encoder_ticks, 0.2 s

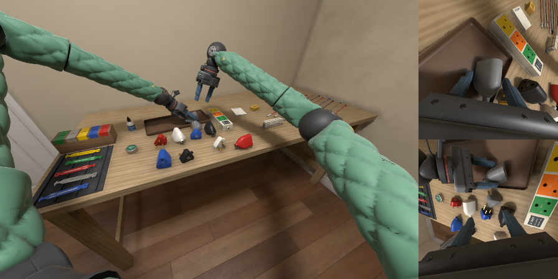R joints 87 3 -65 70 -82 102 14, 810 231 178, -23 28 -93, 79 -51 -35, 63. L joints -44 135 21 103 -14 19 -33, 854 326 40, 44 -54 -72, -45 -82 34, 66. Torso joints 458. Camera 148 26 433, 78 20 -59, 25 -97 0
3041,2078,1312,2843,1109,3211,2207,63,1548,3588,2290,3217,1892,2267,1676,66,458

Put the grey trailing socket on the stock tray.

3041,2078,1312,2844,1109,3211,2208,63,1581,3582,2274,3225,1890,2284,1683,66,458
